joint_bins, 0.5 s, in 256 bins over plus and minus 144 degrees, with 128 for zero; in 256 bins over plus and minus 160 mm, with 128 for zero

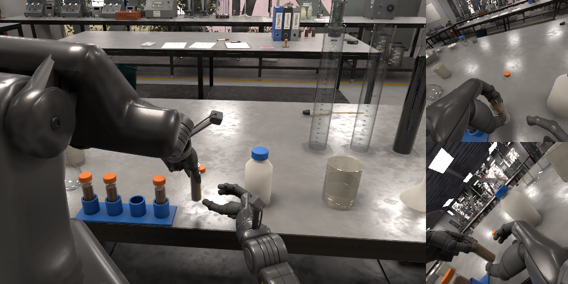R joints 51 -3 -64 82 -141 19 -91, 454 299 79, -25 97 -9, 97 25 0, 50, tips 15 14 124, 24 79 125, 6 79 125, -10 40 66, -21 39 60. L joints -19 128 21 128 72 -75 142, 442 367 114, 33 -10 -94, -29 -96 0, 21, tips 15 -27 124, 24 -63 125, 6 -63 125, -10 -43 56, -22 -42 51. Torso joints 254. Camera 8 -229 568, 57 69 -44, 77 -64 0

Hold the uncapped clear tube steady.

128 128 128 128 128 128 128 132 128 128 128 128 128 128 128 128 128 128 128 128 128 128 128 128 129 129 129 128 128 128 16 128 128 128 128 128 128 128 128 128 128 128 128 128 128 128 128
